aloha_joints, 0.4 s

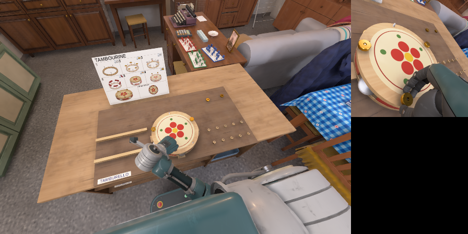R joints -5 5 -45 118 -40 -110 80, 340 -36 78, -1 0 -100, 64 -77 0, 20, tips 15 29 124, 23 64 125, 5 63 125, -10 42 56, -22 42 51. Torso joints 815. Base. Camera 118 -20 722, 52 -14 -84, -27 -96 0
[-0.084, 0.082, -0.779, 2.061, -0.693, -1.925, 1.403, 0.21, 0.015, 0.029, 0.124, 0.023, 0.064, 0.125, 0.005, 0.063, 0.125, -0.010, 0.042, 0.056, -0.022, 0.042, 0.051, 0.815, 0.000, 0.000, 0.000]

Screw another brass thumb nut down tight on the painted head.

[-0.077, 0.286, -0.839, 2.184, -0.497, -1.723, 1.187, 0.28, 0.015, 0.026, 0.124, 0.024, 0.067, 0.125, 0.005, 0.067, 0.125, -0.011, 0.043, 0.056, -0.022, 0.042, 0.051, 0.815, 0.000, 0.000, 0.000]
